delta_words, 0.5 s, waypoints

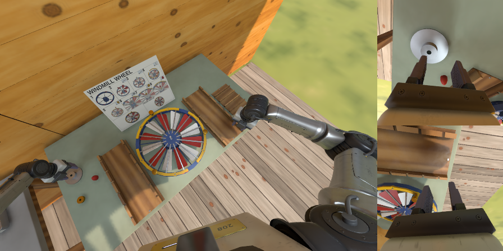R 253 606 243, -1 100 0, 83 1 -56, 37. L -641 740 25, 1 100 0, 57 0 82, 55. Base. Head -15 69. Camera 800, 0 93 36, 100 0 0

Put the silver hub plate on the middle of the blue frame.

R right 0 L left 22 down 19 near 17 ccw 3 B500500500
